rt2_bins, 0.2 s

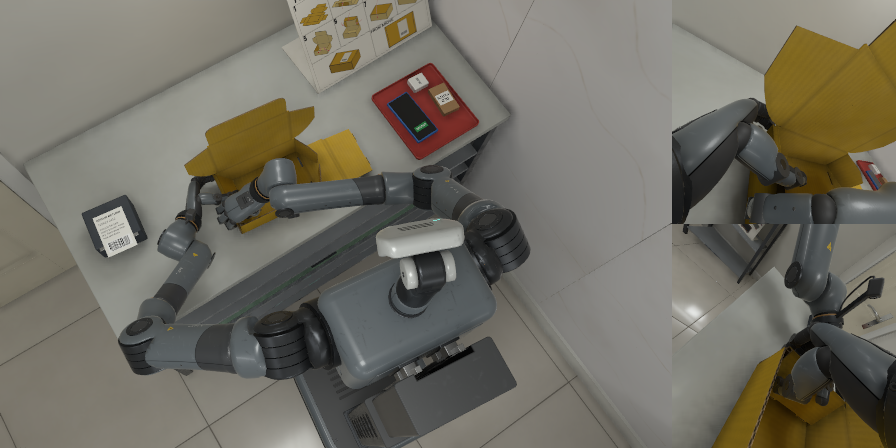R 488 176 52, 18 5 -98, -3 100 4, 26, tips 17 30 121, 26 72 124, 6 73 124, -15 73 121. L 588 175 75, 9 -95 -30, -98 -14 16, 73, tips 20 -2 124, 28 -92 125, 6 -92 125, -17 -94 121. Base. Camera -85 245 1572, 28 -18 -94, -44 -90 4

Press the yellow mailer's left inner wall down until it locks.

0 128 129 123 135 128 128 209 128 131 127 127 124 128 128 125 128 128 127 128 128 128 128 128 128 128 69 129 129 128 128 128 128 128 128 128 128 128 128 128 128 128
